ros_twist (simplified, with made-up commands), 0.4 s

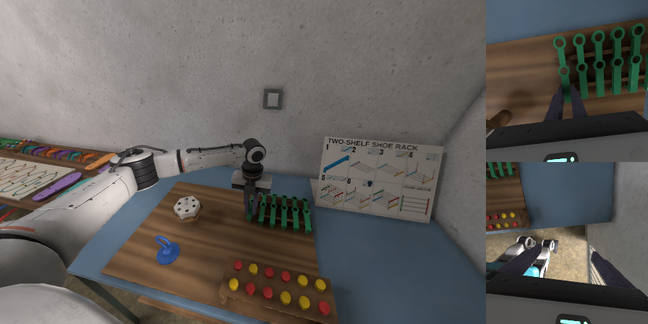R 310 -320 320, 0 0 -100, 0 -100 0, 128. L 537 199 59, 0 0 -100, 24 -97 0, 17. Base. Camera 150 40 553, 75 37 -55, 44 -90 0

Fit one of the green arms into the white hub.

right_twist: {linear: {x: 0.000, y: 0.000, z: 0.000}, angular: {x: 0.00, y: 0.00, z: 0.00}}
right_gripper: {position: 0.128}
left_twist: {linear: {x: -0.041, y: 0.053, z: 0.134}, angular: {x: -0.01, y: 0.00, z: -0.76}}
left_gripper: {position: 0.000}
cmd_vel: {linear: {x: 0.000, y: 0.000}, angular: {z: 0.000}}
